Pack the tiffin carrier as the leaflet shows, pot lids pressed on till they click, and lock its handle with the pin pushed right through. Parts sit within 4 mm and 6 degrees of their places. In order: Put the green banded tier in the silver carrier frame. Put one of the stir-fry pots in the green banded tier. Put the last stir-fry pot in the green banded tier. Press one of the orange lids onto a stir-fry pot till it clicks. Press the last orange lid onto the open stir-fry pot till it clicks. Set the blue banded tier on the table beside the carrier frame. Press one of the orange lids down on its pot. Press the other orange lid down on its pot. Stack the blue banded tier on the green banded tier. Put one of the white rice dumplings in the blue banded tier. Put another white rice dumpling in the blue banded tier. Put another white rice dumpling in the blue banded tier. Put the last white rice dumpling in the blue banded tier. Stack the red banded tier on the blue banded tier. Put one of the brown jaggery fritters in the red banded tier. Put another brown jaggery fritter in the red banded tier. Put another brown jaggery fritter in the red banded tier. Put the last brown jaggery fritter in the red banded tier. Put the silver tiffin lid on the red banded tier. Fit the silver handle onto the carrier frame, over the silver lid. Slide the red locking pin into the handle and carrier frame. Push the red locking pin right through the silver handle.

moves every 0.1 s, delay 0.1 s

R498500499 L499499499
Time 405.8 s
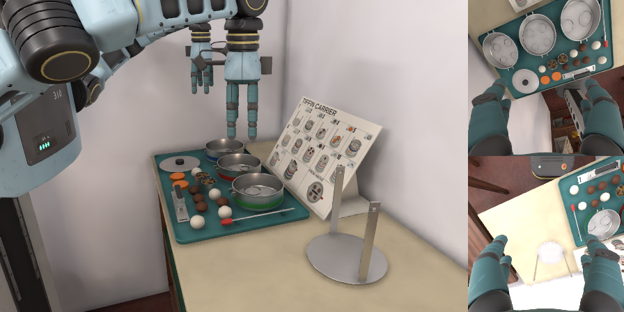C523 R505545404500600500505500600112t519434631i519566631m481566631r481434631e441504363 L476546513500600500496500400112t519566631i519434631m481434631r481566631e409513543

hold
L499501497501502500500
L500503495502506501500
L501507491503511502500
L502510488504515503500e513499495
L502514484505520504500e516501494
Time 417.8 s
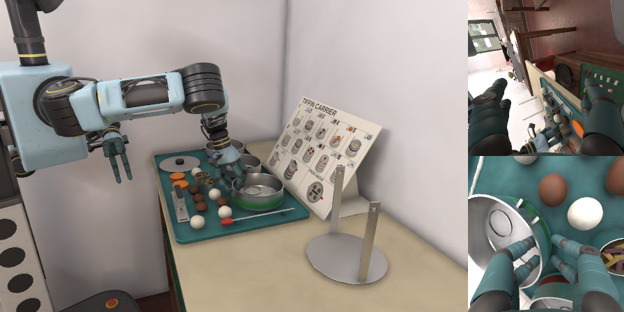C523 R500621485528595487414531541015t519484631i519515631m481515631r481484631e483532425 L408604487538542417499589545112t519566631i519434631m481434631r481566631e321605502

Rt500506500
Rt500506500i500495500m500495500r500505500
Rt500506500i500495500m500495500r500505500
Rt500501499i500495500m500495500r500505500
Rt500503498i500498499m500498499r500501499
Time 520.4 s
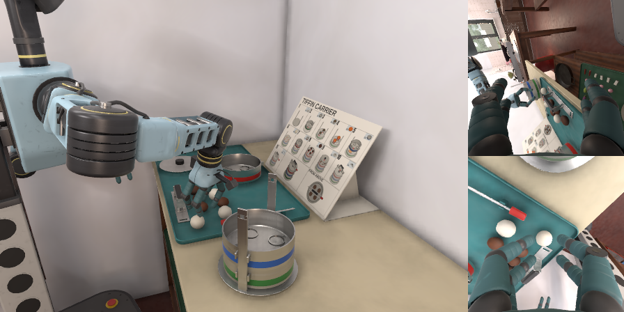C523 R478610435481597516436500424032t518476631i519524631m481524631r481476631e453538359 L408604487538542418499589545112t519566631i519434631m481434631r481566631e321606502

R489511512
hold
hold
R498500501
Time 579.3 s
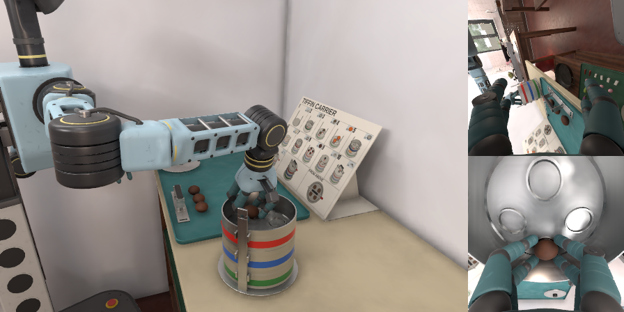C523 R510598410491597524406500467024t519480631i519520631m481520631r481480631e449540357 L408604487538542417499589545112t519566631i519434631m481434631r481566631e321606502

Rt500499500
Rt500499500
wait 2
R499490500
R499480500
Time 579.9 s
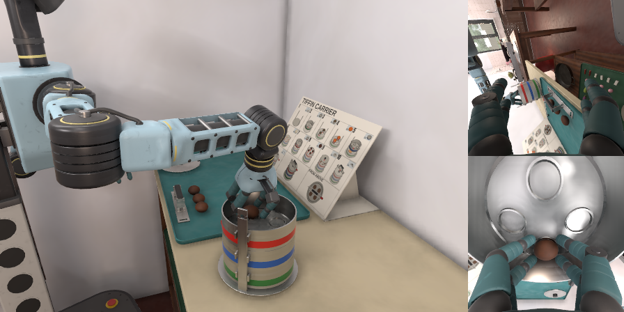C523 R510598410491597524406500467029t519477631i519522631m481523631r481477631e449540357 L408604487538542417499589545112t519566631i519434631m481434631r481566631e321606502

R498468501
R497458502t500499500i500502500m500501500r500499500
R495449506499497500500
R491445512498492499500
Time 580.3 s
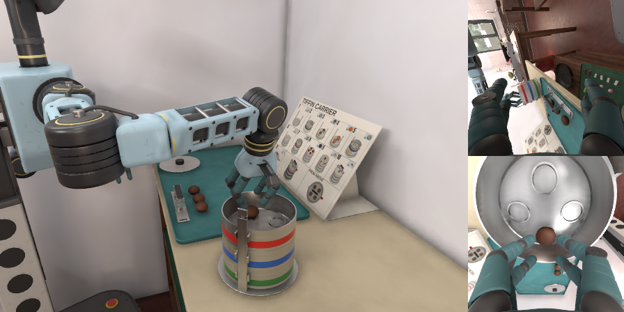C523 R509588410492597524406500467031t519477631i519523631m481523631r481477631e449539357 L408604487538542417499589545112t519566631i519434631m481434631r481566631e321606502

R485452522496482498500
R478466531494474497500
R474487538493469496500
R472505541493466496500
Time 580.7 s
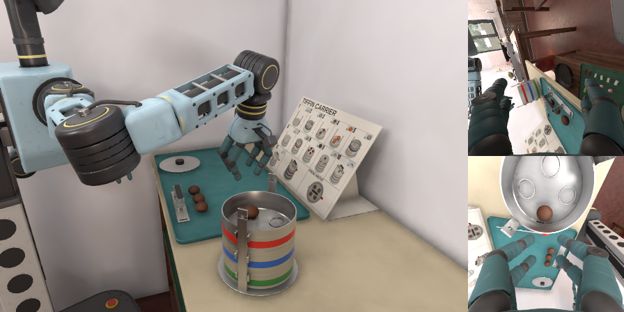C523 R505574417490598518414501449032t519476631i519524631m481524631r481476631e453539359 L408604487538542417499589545112t519566631i519434631m481434631r481566631e321606502

R471518541493466495500
R472526539494466494500
R473531537495466493500
R474534535496466493500
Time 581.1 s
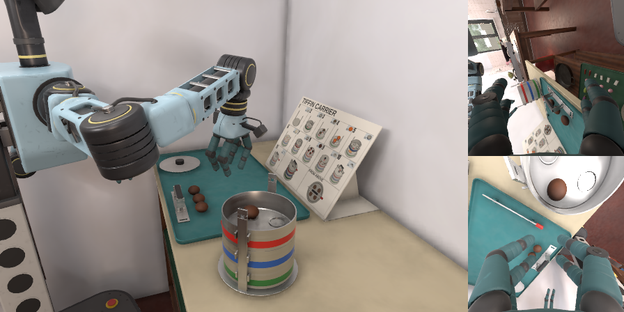C523 R496580430492599506440500420032t519476631i519524631m481524631r481476631e459539363 L408604487538542417499589545112t519566631i519434631m481434631r481566631e321606502

R474535534497466492500
R474536534498465492500
R475536533498465492500
R475536533499466492500
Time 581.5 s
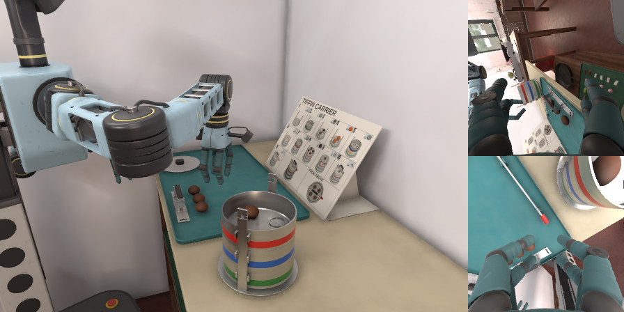C523 R488592441499600500475500403032t519476631i519524631m481524631r481476631e464541368 L408604487538542418499589545112t519566631i519434631m481434631r481566631e322606502

R475536532500466491500
R475536532501467491500e516508519
R476534530502471492500
R479531527502476494500
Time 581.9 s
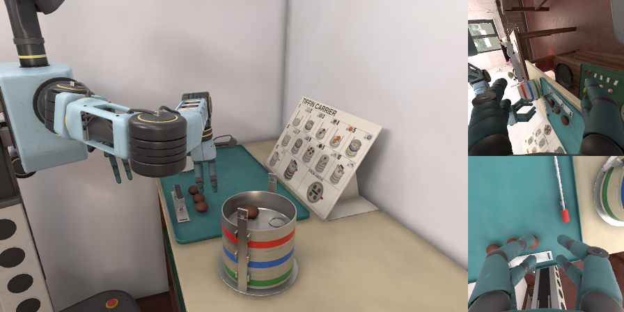C523 R482602450508600500508499400032t519476631i519524631m481524631r481476631e469544374 L408604487538542418499589545112t519566631i519434631m481434631r481566631e322606502

R483525522502484496500
R487519517
R491512510501496499500
R495505505
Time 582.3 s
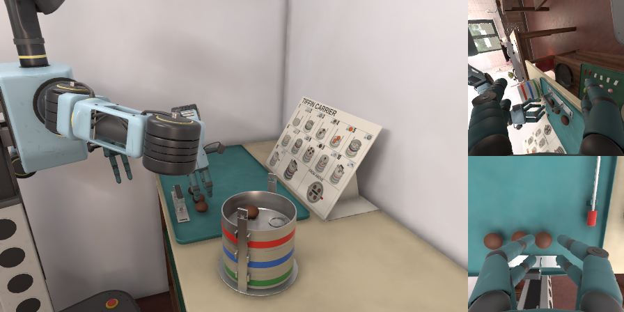C523 R476612459513599504530500405032t519476631i519524631m481524631r481476631e473547380 L408604487538542417499589545112t519566631i519434631m481434631r481566631e322606502

hold
hold
hold
R500509500
R501519500
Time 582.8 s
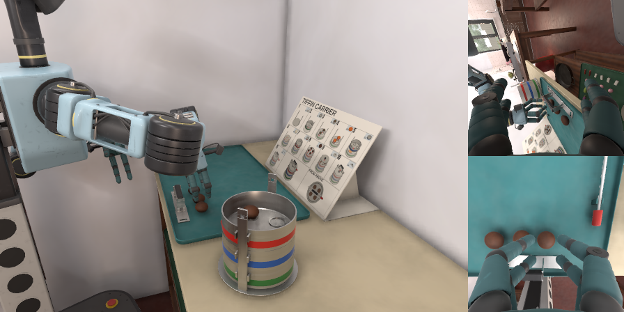C523 R475613459513599505531500405032t519476631i519524631m481524631r481476631e474548382 L408604487538542417499589545112t519566631i519434631m481434631r481566631e322606502

R501526500
R500526500
R499521500
R498515500
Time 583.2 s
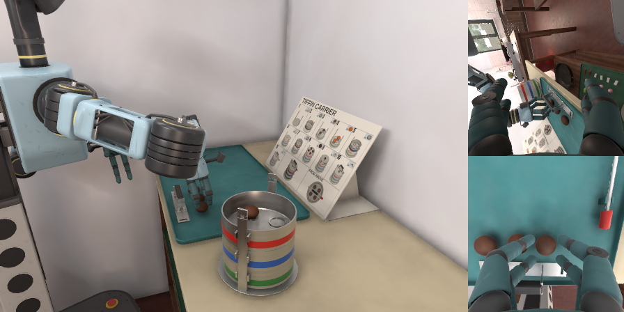C523 R476620459513599504531500405032t519476631i519524631m481524631r481476631e474550383 L408604487538542417499589545112t519566631i519434631m481434631r481566631e322606502

R499509500
hold
hold
Rt500506500i500494500m500494500r500505500
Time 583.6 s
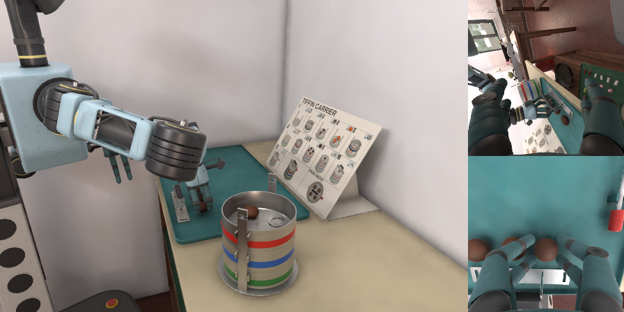C523 R475624460513599504531500405032t519476631i519524631m481524631r481476631e475551383 L408604487538542417499589545112t519566631i519434631m481434631r481566631e321606502

Rt500512500i500488500m500488500r500512500
Rt500512500m500488500
Rt500501499i500498499m500497499r500502499
Rt500500498i500498498m500497497r500502498
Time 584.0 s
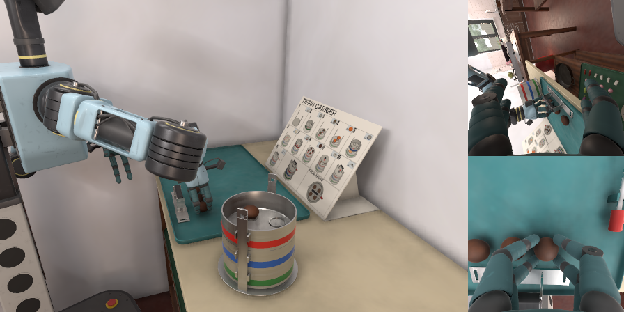C523 R475624459513599505531500405018t519483632i519518632m481518632r481482632e474551383 L408604487538542417499589545112t519566631i519434631m481434631r481566631e322606502

Rm500497497
Ri500498499
Rt500501500i500499500m500498499
hold
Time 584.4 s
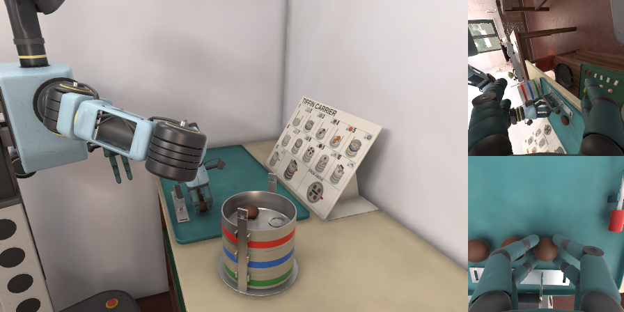C523 R476624459513599505531500405019t519482630i519518630m481518630r481482630e475551383 L408604487538542417499589545112t519566631i519434631m481434631r481566631e322606502

hold
R499491499r500502500
R500481497
R501470493
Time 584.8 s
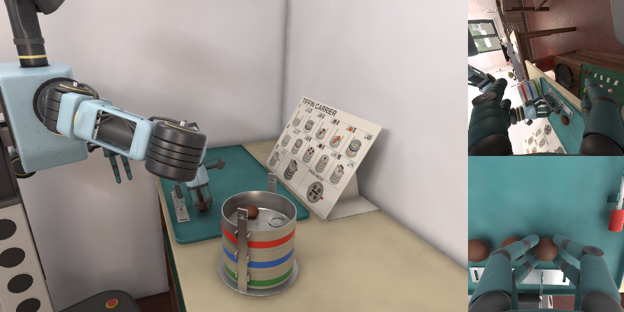C523 R476624459513599505531500405020t519482631i519518631m481518630r481482630e474551383 L408604487538542417499589545112t519566631i519434631m481434631r481566631e322606502

R503462488m500497500
R507456479500500499500
R510453470500500498500r500502499
R514454460500500498500
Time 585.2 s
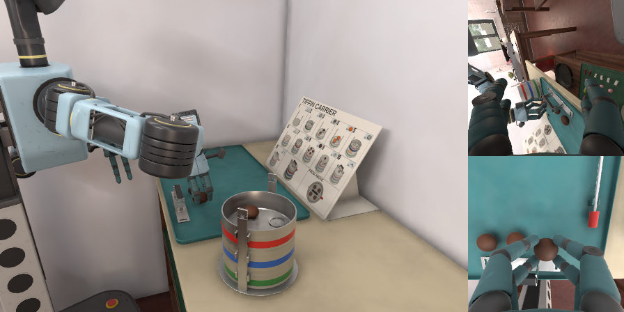C523 R477613456513599505531501405020t519482631i519518631m481518631r481482631e472547378 L408604487538542417499589545112t519566631i519434631m481434631r481566631e321606502

R516456454500499497500
R518460449501499497500
R519463447501499497500m500498499
R521466446500500497500
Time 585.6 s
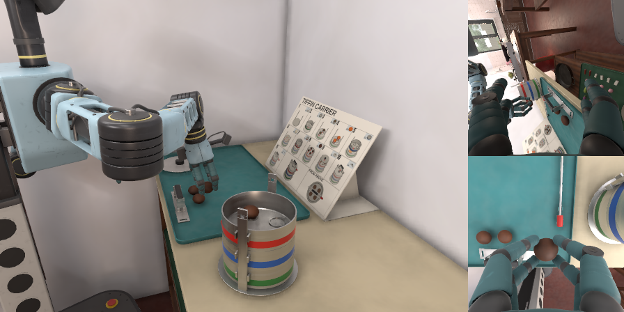C523 R482598442516598506532501405020t519482631i519518631m481518631r481482630e460541364 L408604487538542417499589545112t519566631i519434631m481434631r481566631e322606502

R524468446500500497500e452497472
R529471447500500497500
R534474449500499497500
R541479453500499497500
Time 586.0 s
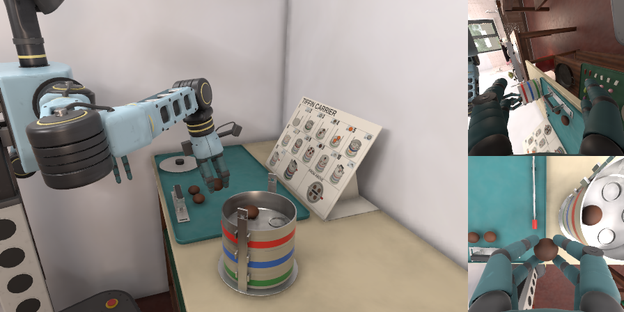C523 R490588425520598507532501405020t519483631i519518631m481518631r481482630e443539354 L408604487538542417499589545112t519566631i519434631m481434631r481566631e322606502

R547483458500500497500
R552489466500500497500
R554495473500500497500
R550500479500500497500
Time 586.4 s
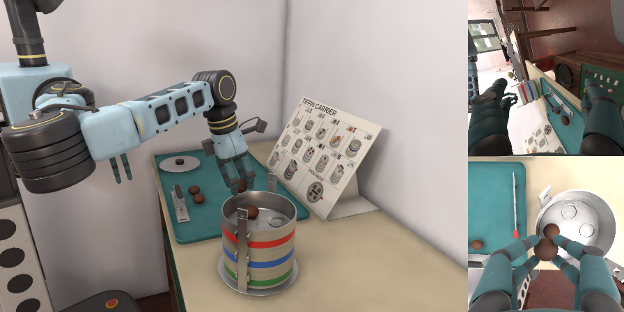C523 R505582410522597509533501406020t519483631i519518631m481518631r481482630e440538352 L408604486538542418499589545112t519566631i519434631m481434631r481566631e321606502

R544504484500500497500
R532508489
R521511493
R511509496e505504502
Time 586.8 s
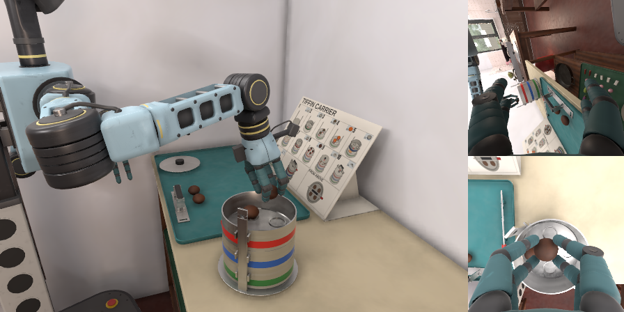C523 R520583404523597509533501406020t519483631i519518631m481518631r481482630e446538355 L408604487538542418499589545112t519566631i519434631m481434631r481566631e321606502

hold
hold
hold
hold
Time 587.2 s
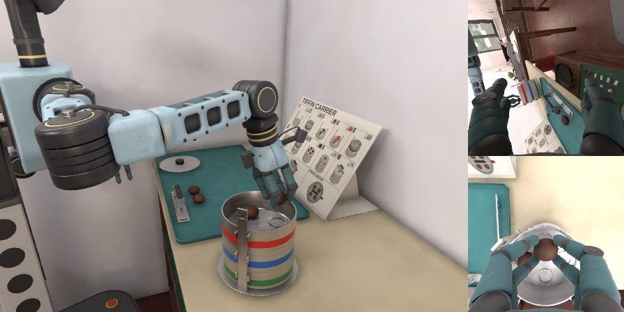C523 R523585403524597509533500406020t519483631i519518631m481518631r481482630e447539355 L408604487538542418499589545112t519566631i519434631m481434631r481566631e322606502

hold
hold
R499507501
R499515501
R499523501
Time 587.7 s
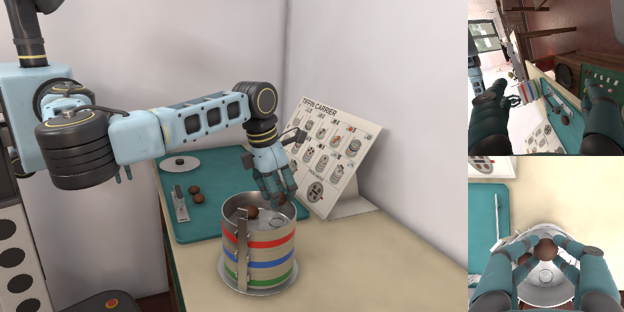C523 R523586403525597509533500406020t519483631i519518631m481518631r481482630e447539355 L408604487538542417499589545112t519566631i519434631m481434631r481566631e322606502

R499525501
R498524501
R498520501i500498499
R498516500
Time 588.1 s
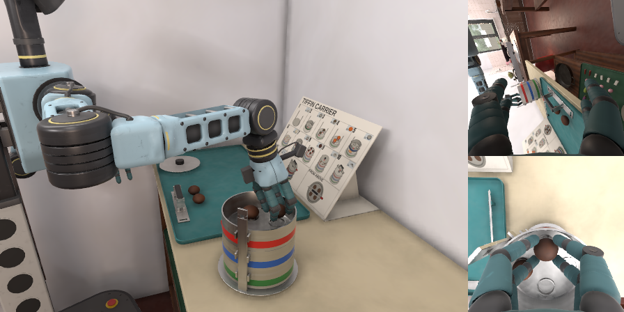C523 R523595404524597509533500406020t519483631i519518631m481518631r481482630e447539355 L408604487538542418499589545112t519566631i519434631m481434631r481566631e322606502

R499511500i500499500
Rm500499500r500501500
Rt500499500i500502500m500501500r500499500
Rt500496500i500504500m500504500r500496500
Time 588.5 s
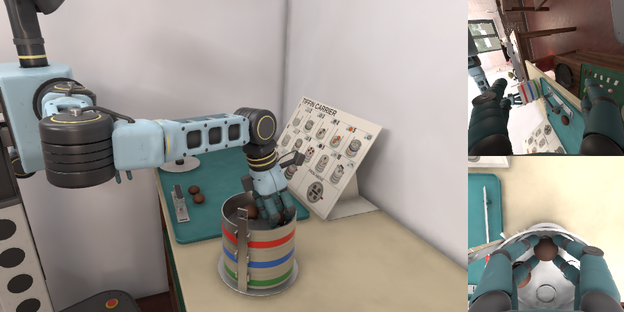C523 R523598404525597509533500406020t519483631i519518631m481518631r481482630e447539356 L408604487538542417499589545112t519566631i519434631m481434631r481566631e322606502

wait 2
Rt500498500
Ri500501500m500501500
hold
Rt500499500i500501500m500501500
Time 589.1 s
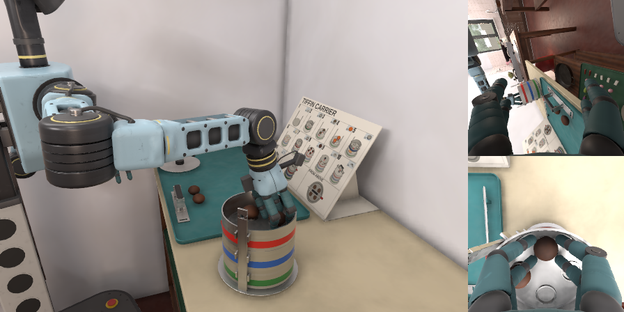C523 R523598404525597509533500406029t519477631i519522631m481522631r481478630e447539355 L408604487538542417499589545112t519566631i519434631m481434631r481566631e322606502

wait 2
R499490500
R499479500
R498464501
R498453502t500499500i500501500m500501500r500498500
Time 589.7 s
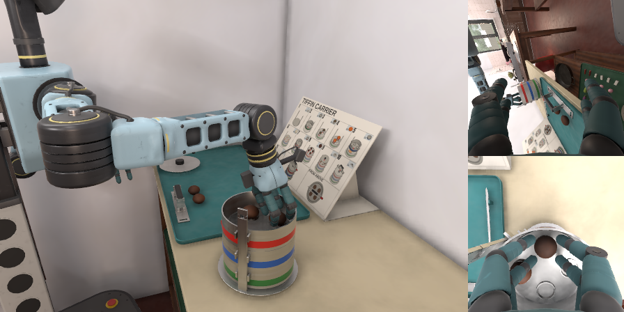C523 R523595403525597509533500406030t519477631i519523631m481523631r481478630e447539355 L408604487538542417499589545112t519566631i519434631m481434631r481566631e322606502

R495443506500500501500
R491439511499500502500
R481448525499500504500
R472465538498500506500
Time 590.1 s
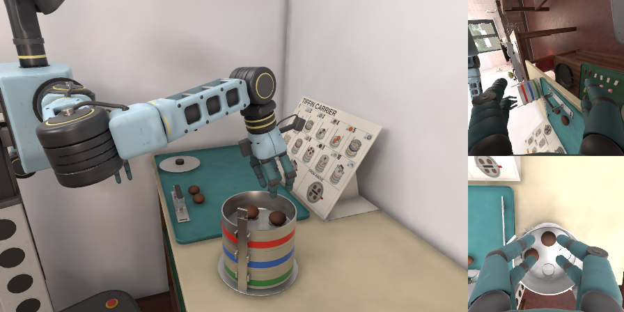C523 R522577406524597509533500406031t519476631i519523631m481524631r481476631e448538356 L408604487538542417499589545112t519566631i519434631m481434631r481566631e322606502

R464489549497500508500
R461509554497500509500
R460524554497501510500
R460532553497501510500
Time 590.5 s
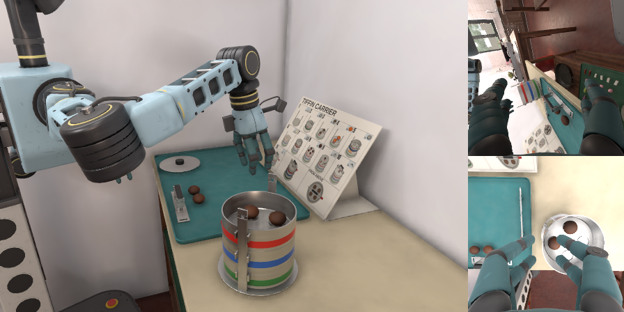C523 R511573421516599506533500406031t519476631i519524631m481524631r481476631e454538360 L408604487538542417499589545112t519566631i519434631m481434631r481566631e322606502

R461536552497501510500
R461538552497500509500
R461539551498500509500e530509528
R461539551498500509500e529509532
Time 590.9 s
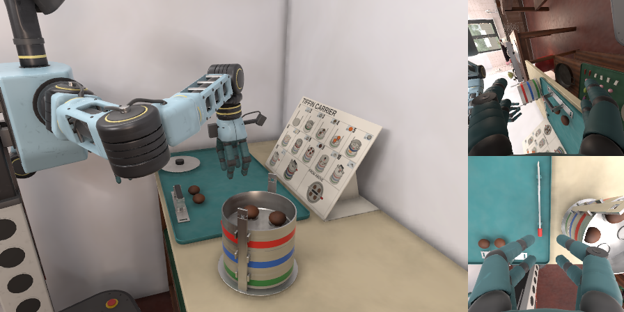C523 R498585437506600501532499405031t519476631i519524631m481524631r481476631e463540367 L408604487538542418499589545112t519566631i519434631m481434631r481566631e322606502

R462539551498500509500e530509536
R462539550498500509500
R462539550498501509500
R463537548498501509500
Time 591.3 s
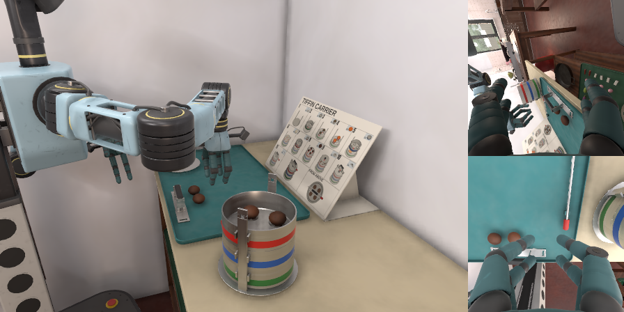C523 R486598454496600498532500405031t519476631i519524631m481524631r481476631e472544378 L408604487538542418499589545112t519566631i519434631m481434631r481566631e321606502

R467534543498501507500
R471529537499500505500
R477523530500500503500
R482517522
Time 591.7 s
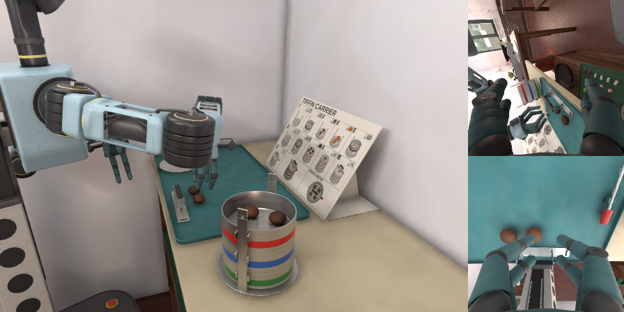C523 R476609467488599495532499405031t519476631i519524631m481524631r481476631e479549393 L408604487538542418499589545112t519566631i519434631m481434631r481566631e321606502

R489511514
hold
hold
hold
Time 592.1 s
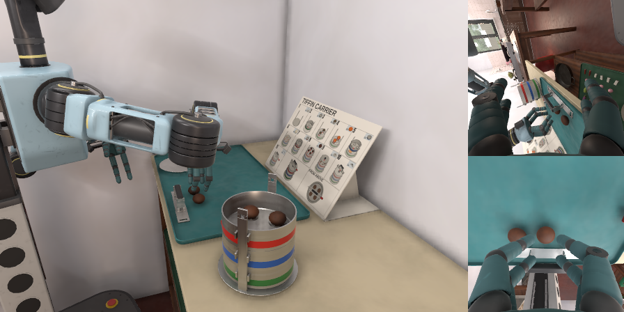C523 R472613472487599496531500405031t519476631i519524631m481524631r481476631e481552398 L408604487538542417499589545112t519566631i519434631m481434631r481566631e321606502

hold
R499509500
R499518499
R499525499
R499525500
